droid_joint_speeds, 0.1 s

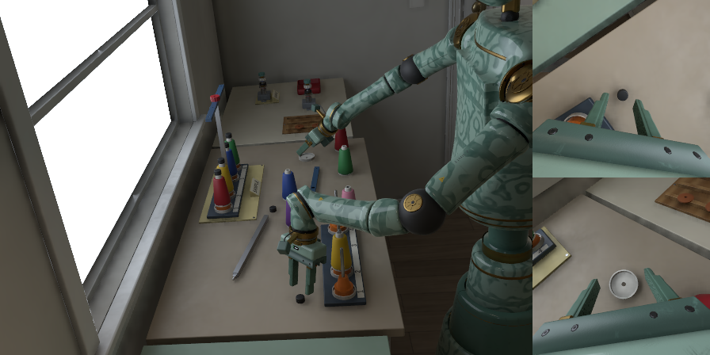R joints 39 56 -60 57 32 -35 -98, 527 -613 46, 57 -43 -70, -60 -80 0, 78. L joints 52 20 -62 64 71 -98 -66, 539 196 48, 12 13 -98, 71 -70 -1, 44. Torso joints 436. Base. Camera 453 1366 936, 11 -89 -45, -99 -6 -11

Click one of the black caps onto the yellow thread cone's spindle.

[0.00, -0.22, -0.03, -0.40, -0.15, 0.28, -0.05, 0.29, -0.06, -0.13, -0.04, -0.34, -0.19, 0.35, -0.22, 0.60, 0.000, 0.000, 0.000, 0.00]
